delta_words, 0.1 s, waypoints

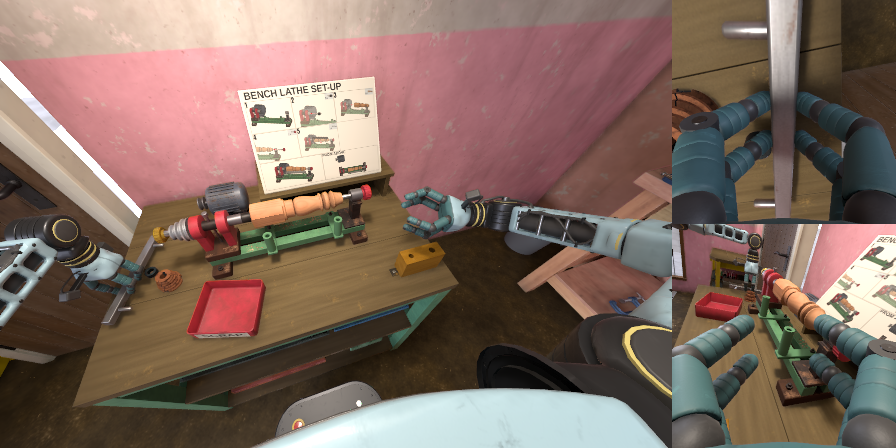R 181 398 378, -100 1 6, 5 -25 97, 45, tips 19 -31 131, 19 31 131, -19 30 131, -19 -31 131. L -551 554 264, -1 100 1, -100 -1 -9, 13, tips 18 14 130, 19 -15 130, -19 -15 130, -19 14 130. Base. Head -16 49. Camera 586, 0 76 65, 100 0 0

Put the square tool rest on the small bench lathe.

R right 0 tipaway 0 open 1t500500500i500500500r500500500 L right 12 up 75 away 6 tipaway 6 cw 9 tipleft 6 close 12t500480490i500531483m500531482r500471484 B500500500 E501500
